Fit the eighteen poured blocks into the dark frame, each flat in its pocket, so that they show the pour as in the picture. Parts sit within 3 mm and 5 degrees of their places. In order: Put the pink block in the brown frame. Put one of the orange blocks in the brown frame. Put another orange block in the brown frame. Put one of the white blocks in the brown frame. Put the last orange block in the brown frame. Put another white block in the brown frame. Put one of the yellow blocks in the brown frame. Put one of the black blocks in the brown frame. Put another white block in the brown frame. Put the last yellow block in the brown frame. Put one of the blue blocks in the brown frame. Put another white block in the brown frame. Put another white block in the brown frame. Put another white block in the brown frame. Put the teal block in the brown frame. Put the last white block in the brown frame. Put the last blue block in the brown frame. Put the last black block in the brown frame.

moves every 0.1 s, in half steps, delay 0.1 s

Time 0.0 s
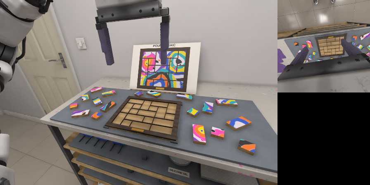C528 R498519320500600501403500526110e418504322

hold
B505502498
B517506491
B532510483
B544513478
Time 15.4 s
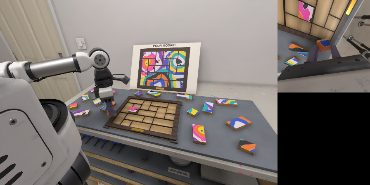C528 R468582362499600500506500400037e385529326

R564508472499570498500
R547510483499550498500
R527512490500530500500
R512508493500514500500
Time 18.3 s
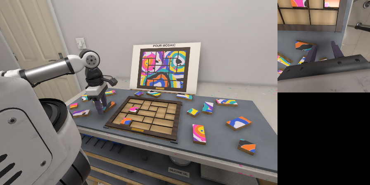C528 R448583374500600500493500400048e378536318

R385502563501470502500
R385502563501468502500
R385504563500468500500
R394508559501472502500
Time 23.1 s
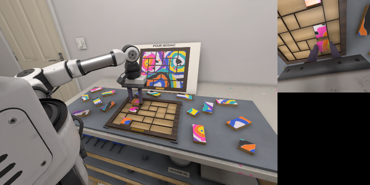C528 R490584388500600500406500535037e407537352

hold
R499510498
R499518498
R499522498
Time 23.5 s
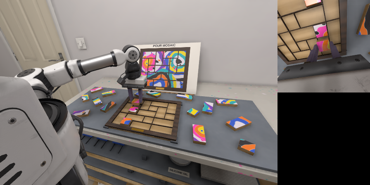C528 R490586387500600501406500534037e407538352

R500520500
R500514500
R500510500500500500511
hold
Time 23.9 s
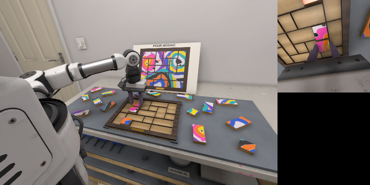C528 R490589387500600501406500534037e407539352

hold
hold
hold
hold
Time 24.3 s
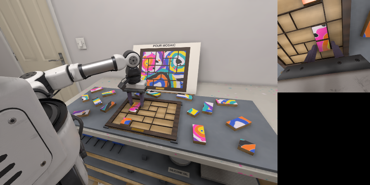C528 R490590387500600500406500534048e407540352

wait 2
R500484500
R498468501
R484468505500494500500
R464478512500484500500
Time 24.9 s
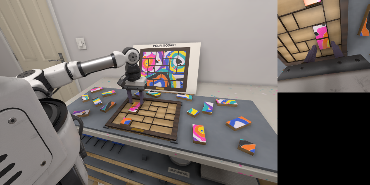C528 R488585388500600501406500533048e406537351

R435486523500470500500
R408492531500458500500
R389496538500450500500
R378500541500446500500
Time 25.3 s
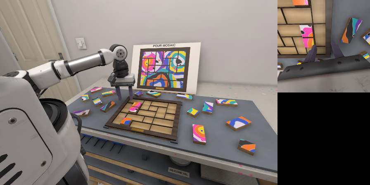C528 R470583394500600501400500504048e396537343

R375502543500444500500
R377502542500444500500
R384506539500448500500
R398512534500454503500
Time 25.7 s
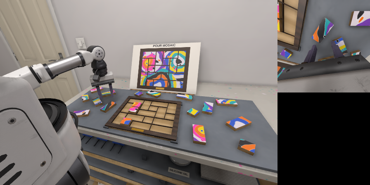C528 R446583402501600501405501468048e389537334

R426516525500466503500
R455516516501478502500
R480510507
R496504501500498500500
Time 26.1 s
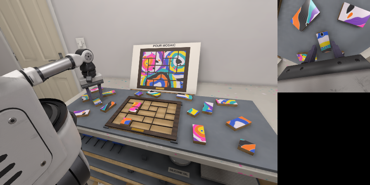C528 R432586407500600501415500447048e385538330

hold
hold
R500512500
R500524500
R500524500
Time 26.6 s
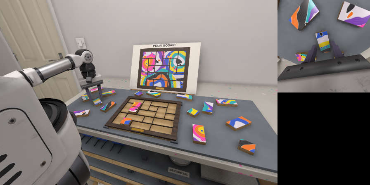C528 R432588407500600500415500447048e385540330

R500516500
R500508500
hold
hold
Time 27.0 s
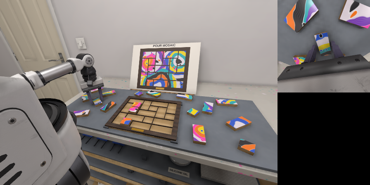C528 R431591407500600500415500447048e385541330

R500500500500500500485
hold
hold
hold
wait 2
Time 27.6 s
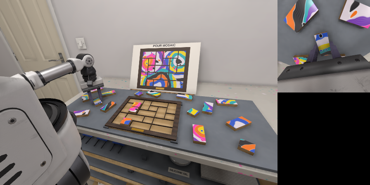C528 R431591407500600500415500447038e385541330

R500500500500500500494
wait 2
R500482500
R502464499500500500490
R512460489500498500500
R526466478500494500500
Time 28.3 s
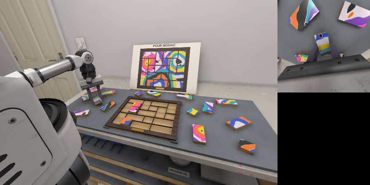C528 R432586407500600501415500447037e385539330

R551476462500488500500
R575484444500482500500
R593492431500478500500
R601498422500476500500
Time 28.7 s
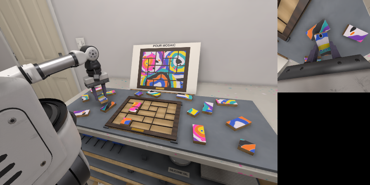C528 R445582397499600501421500438037e385535329

R605500420497476500500
R606500421497476500500
R606498421499476498500
R606498418500476500500
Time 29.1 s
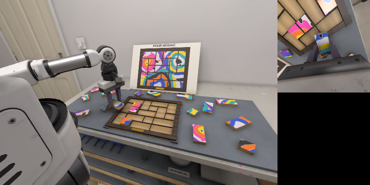C528 R468582380499600501434500425037e389530333

R606500418500476500500
R606500421499476498500
R606500421499476498500
R606500421499476498500
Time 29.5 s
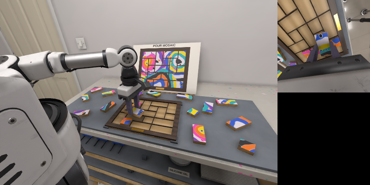C528 R494582360499600501451500413037e405522346

R598504427499478498500e589478553
R585508437499480498500e586512555
R561512455500486500500e565522544
R537512473500492500500
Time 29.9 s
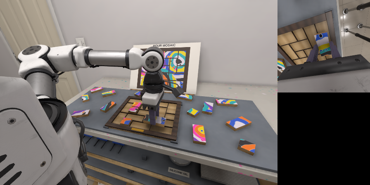C528 R511583347499600500463500407037e419520355

R518508487
hold
hold
hold
R500508500
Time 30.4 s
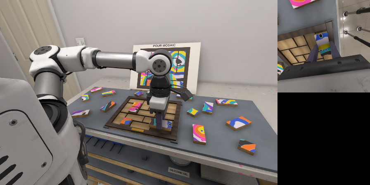C528 R514585344499600500465500406037e425521358

R500518500
R500522500
R500520500
R502516499
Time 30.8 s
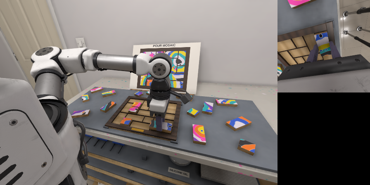C528 R514588344499600500465500406037e425523358

R502510499500500500511
hold
R500502500
hold
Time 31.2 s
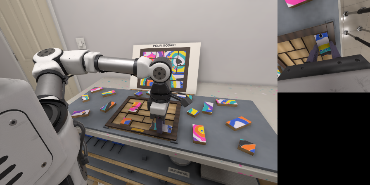C528 R514590344499600500465500406037e425524359

hold
hold
hold
hold
R500484500
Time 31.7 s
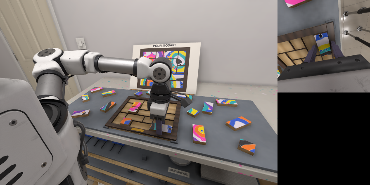C528 R514590344499600500465500406048e425524359

R503468500500500500540
R515470496500498500540
R536480491500498500540
R570488483500498500536
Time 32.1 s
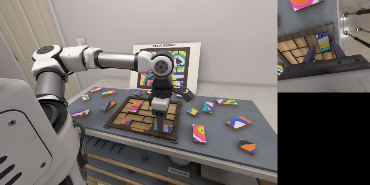C528 R518584343499600500466500406069e429521359

R599494476500496500500
R611504472500496500500
R607510473500496500500
R580514480
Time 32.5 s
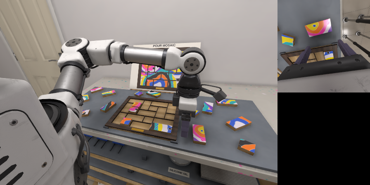C528 R537584338499600500468500405091e448519363

R550516487
R522512493
hold
R500500500
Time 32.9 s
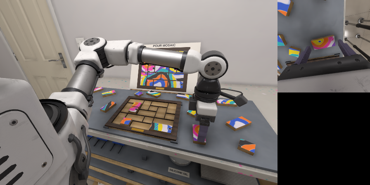C528 R547587336499600500469500405091e462519364

hold
R500502500
R500512500500498500500
R498522501
R498522501
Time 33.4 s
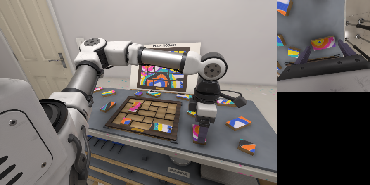C528 R547589336499600500470500405091e462520364

R500516500
hold
hold
R501500502500500500485
